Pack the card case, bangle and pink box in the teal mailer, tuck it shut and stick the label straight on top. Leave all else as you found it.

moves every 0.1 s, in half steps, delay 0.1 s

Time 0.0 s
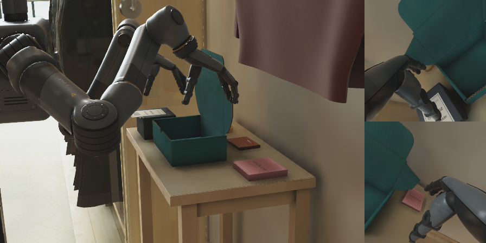C515 R515576581501600500598499519096t517487622i529606624m506607625r482607621e456573504 L484590672500600500402500481096t517513622i529394623m506393625r482393621e409615670

hold
R500494500 L500494500
R500482500e500482500 L500482500e500482500
R500464500e500464500 L500464500e500464500
R498452501e501454502 L498452501e503454501
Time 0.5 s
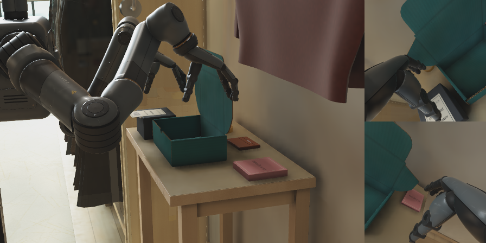C515 R515574581500600500598499519096t517487622i529606624m506607625r482607621e456572504 L484587672500600500402500481096t517513622i529394623m506393625r482393621e410613670

R498448501e503454501 L498448501e507454501
R500452500e503456501 L500452500e504456500
R502458499e500458500 L500458500e502458499
R500464500e497462499 L500464500e496462500
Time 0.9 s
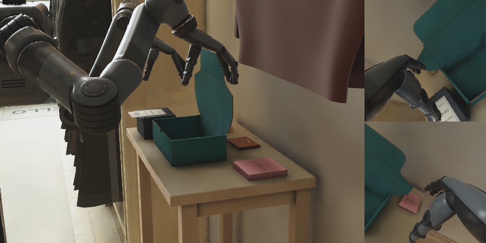C515 R515563581501600500598499519096t517487622i529606624m506607625r482607621e456562504 L484577672500600500402500481096t517513622i529394623m506393625r482393621e411603670

R500476500e495468498 L500476500e487468499
hold
hold
hold
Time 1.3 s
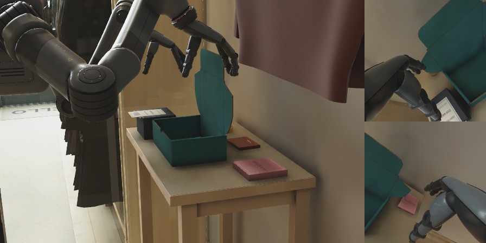C515 R515559581501600500598499519096t517487622i529606623m506607625r482607621e456556504 L483573672500600500402500481096t517513622i529394623m506393625r482393621e409597670

R500498500
hold
B502500504
B510500518
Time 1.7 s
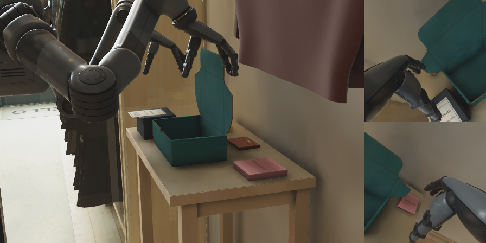C515 R515559581501600500598499519096t517487622i529606623m506607625r482607621e456556504 L484573672500600500402500481096t517513622i529394623m506393625r482393621e409597670

B520501537
R507504506 L505504506 B527501551
R509504509 B529502555
B526501547
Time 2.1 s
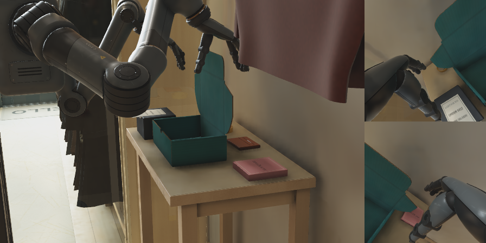C515 R525559598501600501595499530096t517487622i529606623m506607625r482607621e471556513 L484573685500600500404500470096t517513622i529394623m506393625r482393621e410597674

B518501531
R493496494 L495494494 B507500510
R493496490 L496494491
hold
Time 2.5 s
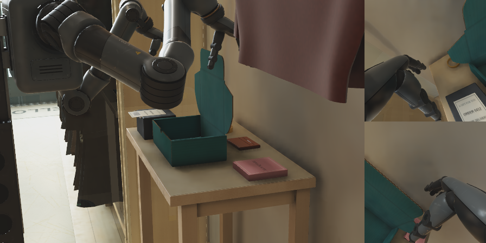C515 R531559612500600500593500537096t517487622i529606623m506607625r482607621e488556525 L483573695500600500407500463096t517513622i529394623m506393625r482393621e410597679

hold
hold
hold
hold
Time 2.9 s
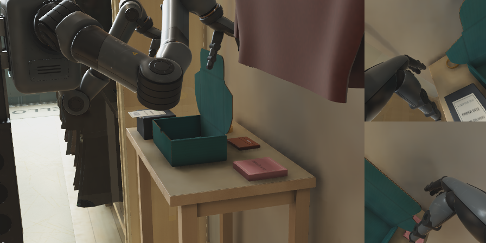C515 R531559611500600500593499537096t517487622i529606623m506607625r482607621e487556524 L483573695500600500407500463096t517513622i529394623m506393625r482393621e410597679

hold
Ri500501500
Rt500496498i501506497m500503498r500501500
Rt500487494i501511494m500510494r499506497
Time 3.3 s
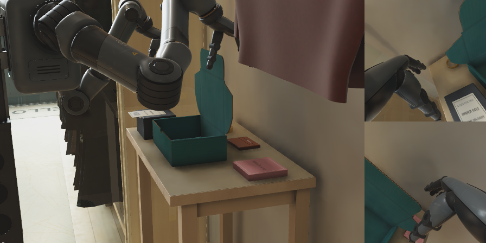C515 R531559611501600500593499537096t517487622i529606623m506607625r482607621e487556524 L483573694500600500407500463096t517513622i529394623m506393625r482393621e410597679

Rt500481489i502521486m500518488r499513492
Rt500481487i502521484m500518487r498520486
Rm500511491r498514489
Rt500492493m500508493
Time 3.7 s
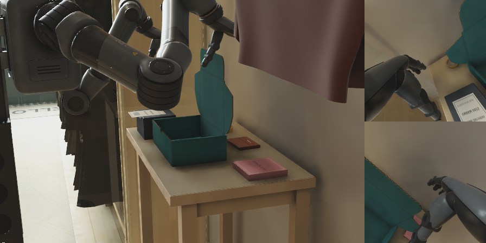C515 R531559611500600500593499537096t517469612i531626610m506625612r480623611e487556524 L483573695500600500407500463096t517513622i529394623m506393625r482393621e410597679

Rt500496497r499505495
Rt500498498m500503498
R499500498
hold
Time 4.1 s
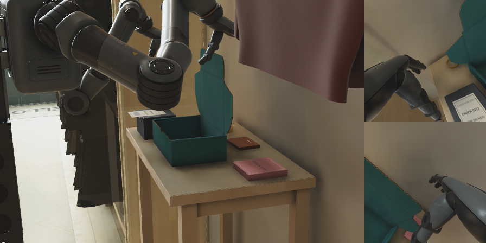C515 R531559611500600500593499537096t517463607i532629606m506631607r480630604e487556524 L483573695500600500407500463096t517513622i529394623m506393625r482393621e410597679

R504504494503498501500t500503502i500496503m500496503r500496504
R512518477506494504500t500507507i499491508m500490508r501491508
R521536458511490506500t500512510i499489510m500488510r501489509
R528554441517488508500t500505505i500500499m500501500r500496503 L501500497
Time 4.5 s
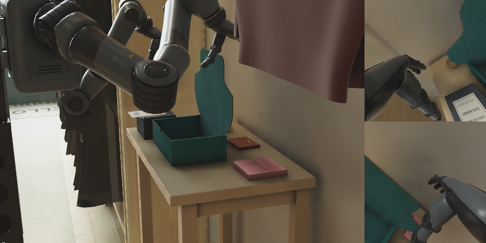C515 R533562608499600503592500540096t517468611i531624612m506625613r480624610e485557522 L483573695500600500407500463096t517513622i529394623m506393625r482393621e410597679

R532566435517488510500t500499500i500498501m500500501r500498501
R529574439514490507500t500502501i500497502m500497502r500498502
R526582447508494503500t500504502i500496503
R523590454t500504502i500500499m500499500
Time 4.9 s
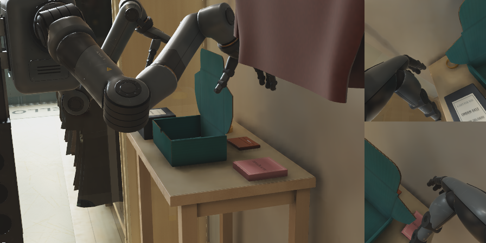C515 R539576595492599514588500547096t517472614i531620615m506621616r481620613e471564512 L483573694500600500407500463096t517513622i529394623m506393625r482393621e410597679

R522592462497504499500t500503502i500499500m500499500 L498500501
R522594466494508496500t500499500i500499502m500499501
R523592472490514493500i500501500m500499500
R522592481484518489500t500502501i500498501m500498501
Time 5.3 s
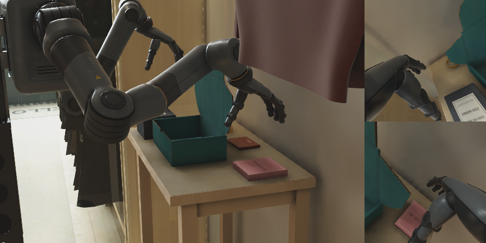C515 R544596587494599512590500544096t517475616i531619616m506619617r481619614e462569509 L483573694500600500407500463096t517513622i529394623m506393625r482393621e410597679

R519586489482520488500t500501500m500499501
R515566495486518489500t500499500i500497502m500500501
R511548500490514493500t500503501i500496502m500499500
R504524500t500499499i500502499m500500499
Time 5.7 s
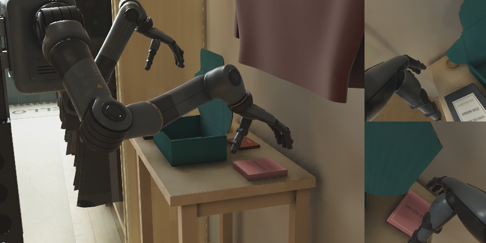C515 R548613584502600502595498532096t517477618i530617617m506619618r481619614e459575513 L483573695500600500407500463096t517513622i529394623m506393625r482393621e410597679

R500506500499502498500t500499499i500500501m500499501r500498501
Rt500498498i500502499m500501500r500500499
Rt500499499r500500499
Rr500501499
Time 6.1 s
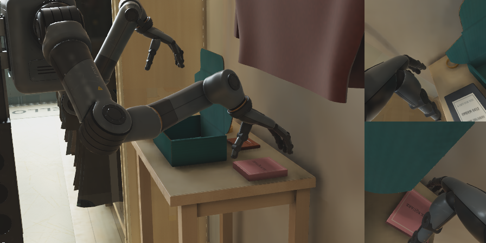C515 R549614584502600501595497530096t517477616i530617616m506619618r481618614e458576514 L483573694500600500407500463096t517513622i529394623m506393625r482393621e410597679

R500500500
R500510500
R500526500
R499536498
R499538498500502500500
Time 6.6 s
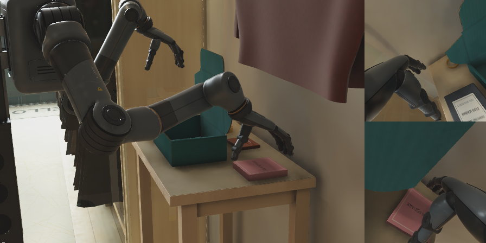C515 R549618584502600501595497530096t517477616i530618616m506619617r481619614e458578515 L483573694500600500407500463096t517513622i529394623m506393625r482393621e410597679

R500536500
R500532500
R498522501
hold
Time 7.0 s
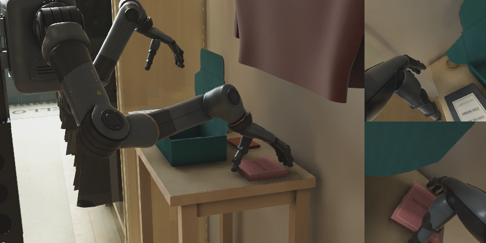C515 R549625584502600501596497529096t517477616i530618616m506619617r481619614e456580516 L483573695500600500407500463096t517513622i529394623m506393625r482393621e410597679

hold
Rt500501500m500499501
Rt500505503i500496503m500495504r500496503
Rt500505503m500495503
Rt500504502i499496503m500494503r500495503
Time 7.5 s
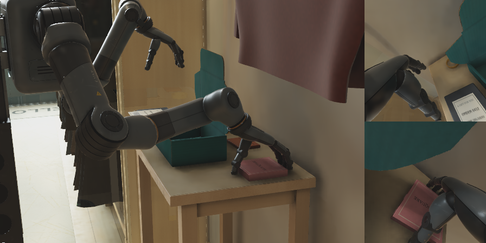C515 R549626584503600501596497529096t517479618i530616617m506616620r481617615e456580516 L483573694500600500407500463096t517513622i529394623m506393625r482393621e410597679

Rt500501500i499495503m500494503r501495503
Rt500500499i499494503r500495503
Ri499494504m500495503r500496503
Rt500503502i499495503m500494503r500495502
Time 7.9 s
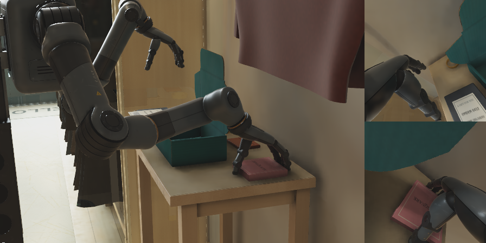C515 R549625584503600501596497529096t517481618i530611621m506612622r482611619e456580516 L483573695500600500407500463096t517513622i529394623m506393625r482393621e410597679

Ri500501500m500494502r501495502
Rt500499499i500501499m500493501r501495501
Rm500493500r500495500
Rt500499499r500499500
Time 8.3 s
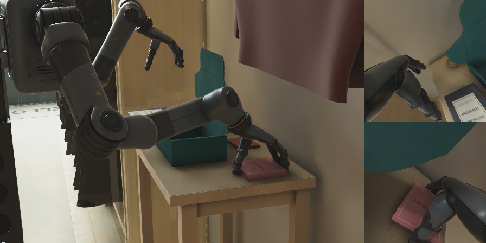C515 R549625584503600501596496529096t517480619i529610622m506609624r482607621e456580516 L483573695500600500407500463096t517513622i529394623m506393625r482393621e410597679

Rm500496501
Rm500496501
Rm500492501
Rm500493501
Rm500493501
Rt500504501i500499500m500497501r500499500
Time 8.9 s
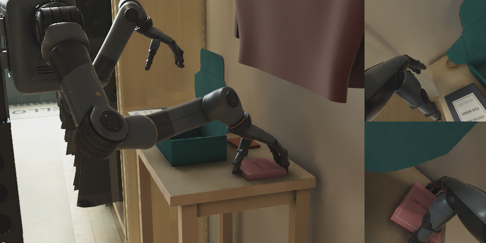C515 R549625584504600501596496529096t517479618i529609621m506605624r482605621e456580516 L483573695500600500407500463096t517513622i529394623m506393625r482393621e410597679

Rt500508503i500497501m500496501r500498501
Rt500512504i500495502m500494501
Ri500495502m500493501r500497501
R499494498499498503500t499507502m500492501
R500478500499496503500
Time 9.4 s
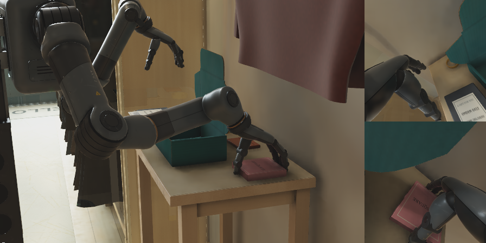C515 R548625584503600501596497529096t518485620i529608622m506606624r482606621e456580516 L483573694500600500407500463096t517513622i529394623m506393625r482393621e410597679

R497466497501486502500
R485466491501476502500t498505501
R471470480501470502500 L498498501
R463472475503466503500
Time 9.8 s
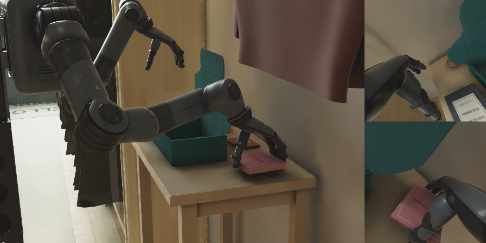C515 R546619583502600501591498542096t518485620i529608622m506606624r482606621e457575512 L483573695500600500407500463096t517513622i529394623m506393625r482393621e410597679

R456474469504464505500
R450476466502464505500
R445476465502464505500 L500500500
R442476469505462506500
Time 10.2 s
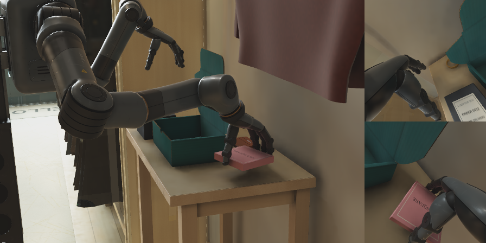C515 R536614576499600503577499564096t518485620i529608622m506606624r482606621e452564501 L483573695500600500407500463096t517513622i529394623m506393625r482393621e410597679

R441478472505462506500
R443478475503462507500
R445478485502462505500t497504501i500495502m500491502
R446478496502462505500
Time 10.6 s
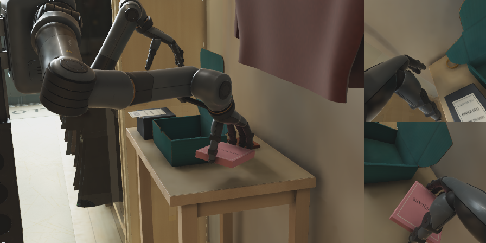C515 R522608570493600505553500585096t517485620i529608622m506606624r482606621e444548492 L483573695500600500407500463096t517513622i529394623m506393625r482393621e410597679

R449480514502464504500
R456480535502464504500
R462480561503464501500
R468482580502464499500
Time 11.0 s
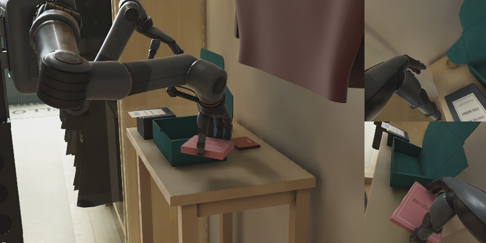C515 R513605575491600504531499595096t516484620i529607623m506605625r482605621e445547492 L483573694500600500407500463096t517513622i529394623m506393625r482393621e410597679

R470484590501468497500t500505501i500496501r500496501
R474484595500470496500
R475484597502472495500
R479486595502472495500
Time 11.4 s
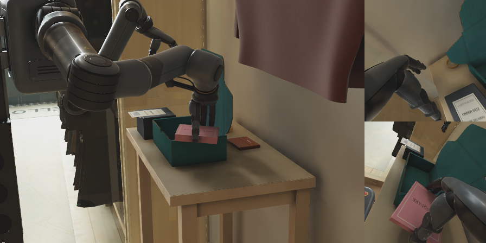C515 R507601595493600502507499600096t517484620i529607622m506605625r482605621e457549497 L483573695500600500407500463096t517513622i529394623m506393625r482393621e410597679

R478488598502474495500
R481490599504474494500
R480496597504474494500
R481502594502476495500
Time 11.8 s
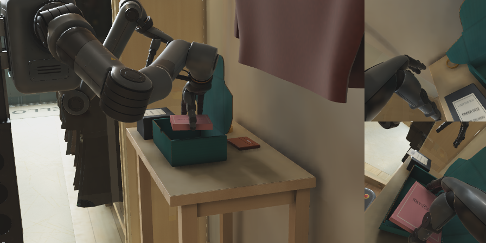C515 R502599618497600502485498599096t517484620i529607622m506605625r482605621e474560512 L483573695500600500407500463096t517513622i529394623m506393625r482393621e410597679

R482512578503480497500
R488522551501486497500
R494520525501492497500
R497508508
